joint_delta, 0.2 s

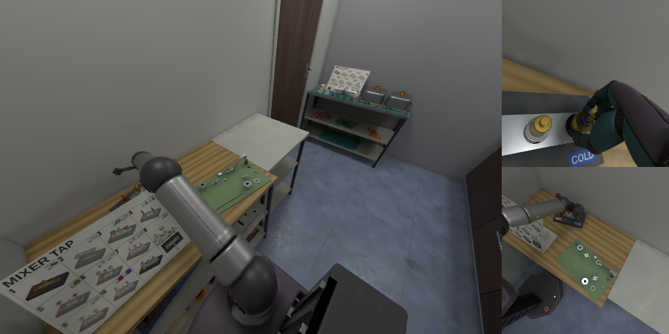R joints 1 65 -7 50 3 27 12, 816 -47 77, 4 7 -100, 97 -26 2, 22, tips 14 21 124, 15 71 125, 7 45 70, -10 42 61, -21 41 56. Torso joints 685. Base. Camera -4 89 756, 46 -56 -68, -77 -64 0

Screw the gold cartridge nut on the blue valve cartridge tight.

R500500499499500502501501t490500500i510500500m500500500l500500500 B500500500
